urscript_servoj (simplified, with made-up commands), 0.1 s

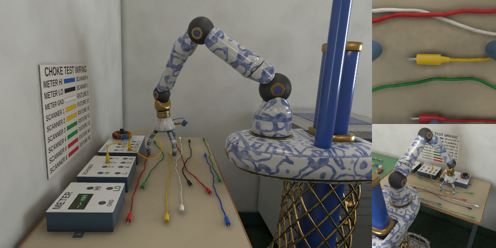R joints 8 49 -24 103 24 38 -106, 453 -207 828, -10 -1 -100, 48 87 -6, 127, tips 0 -68 146, 58 34 147, -68 40 143. Torso joints 570. Base. Camera 413 1010 1210, -4 -98 -21, -100 3 3
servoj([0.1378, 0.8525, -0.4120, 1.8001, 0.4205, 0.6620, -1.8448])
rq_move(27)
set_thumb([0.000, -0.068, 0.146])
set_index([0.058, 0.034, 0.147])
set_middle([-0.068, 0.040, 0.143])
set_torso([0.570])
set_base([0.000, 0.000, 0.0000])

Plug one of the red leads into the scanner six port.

servoj([0.1337, 0.8587, -0.4191, 1.8160, 0.4077, 0.6692, -1.8400])
rq_move(47)
set_index([0.059, 0.034, 0.147])
set_middle([-0.053, 0.031, 0.148])
set_base([0.000, 0.000, -0.0002])
